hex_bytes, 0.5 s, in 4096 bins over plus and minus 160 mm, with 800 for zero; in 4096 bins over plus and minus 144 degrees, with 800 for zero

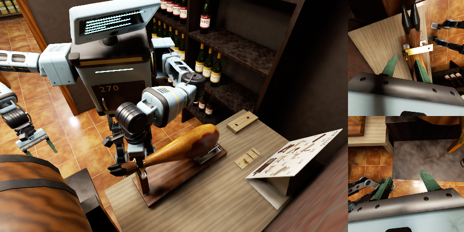R -594 767 504, 39 85 -35, -66 -1 -75, 75. L -116 593 383, 1 100 0, -11 0 99, 46. Base. Camera 942, 1 70 71, 100 -1 0

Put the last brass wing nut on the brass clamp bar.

80080080080080080051C8047FE7F680080080094C800800800
